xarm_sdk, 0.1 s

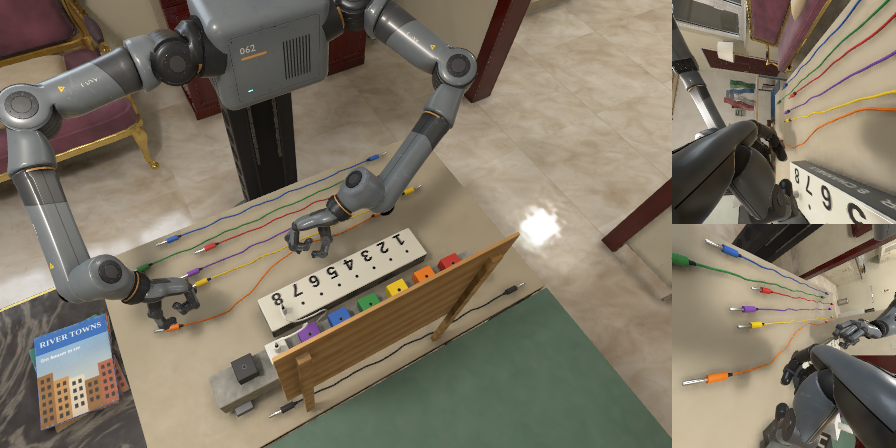R 502 -419 952, 54 -1 -84, -36 90 -24, 13, tips 17 26 107, 26 67 109, 6 44 75, -13 40 67. L 490 -113 955, 52 -44 -73, 62 78 -2, 13, tips 17 -26 108, 26 -67 109, 6 -44 75, -13 -40 67. Base. Camera 931 -297 1896, -44 26 -86, 47 88 3
right.set_servo_cartesian([502.2, -418.6, 951.7, -163.8, 28.8, -149.9])
right.set_gripper_position(116)
right.move_thumb(17.4, 25.7, 107.5)
right.move_index(25.8, 66.7, 109.2)
right.move_middle(5.6, 43.7, 74.9)
right.move_ring(-13.1, 40.1, 66.9)
left.set_servo_cartesian([489.9, -113.2, 955.1, -178.1, 42.8, 142.6])
left.set_gripper_position(115)
left.move_thumb(17.2, -25.8, 107.8)
left.move_index(25.7, -66.5, 109.1)
left.move_middle(5.6, -44.0, 74.9)
left.move_ring(-13.1, -40.0, 67.0)
base.move(0.0, 0.0, 0.0)

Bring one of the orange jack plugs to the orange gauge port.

right.set_servo_cartesian([497.3, -420.2, 942.9, -163.2, 22.3, -146.6])
right.move_thumb(17.4, 25.6, 107.5)
right.move_index(25.4, 66.7, 109.2)
right.move_middle(5.6, 44.4, 75.1)
right.move_ring(-13.4, 40.1, 66.9)
left.set_servo_cartesian([481.4, -92.1, 953.9, -181.8, 36.8, 133.8])
left.set_gripper_position(117)
left.move_thumb(16.8, -24.8, 108.2)
left.move_index(26.1, -66.5, 109.2)
left.move_middle(5.6, -43.3, 74.2)
left.move_ring(-13.5, -40.5, 66.3)
